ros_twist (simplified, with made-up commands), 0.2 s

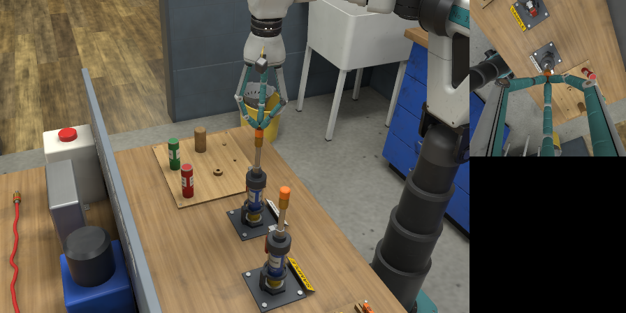R 469 -113 297, 0 1 -100, 50 -87 -1, 4, tips 0 -9 200, 7 4 200, -7 4 200. Base. Camera 842 607 804, -32 -73 -60, -92 38 2

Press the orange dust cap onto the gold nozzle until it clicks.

twist: {linear: {x: -0.002, y: 0.000, z: -0.005}, angular: {x: 0.00, y: 0.00, z: 0.00}}
gripper: {position: 0.000}
thumb: {thumb_x: 0.000, thumb_y: 0.016, thumb_z: 0.000}
index: {index_x: -0.013, index_y: -0.009, index_z: 0.000}
middle: {middle_x: 0.013, middle_y: -0.009, middle_z: 0.000}
cmd_vel: {linear: {x: 0.000, y: 0.000}, angular: {z: 0.00}}
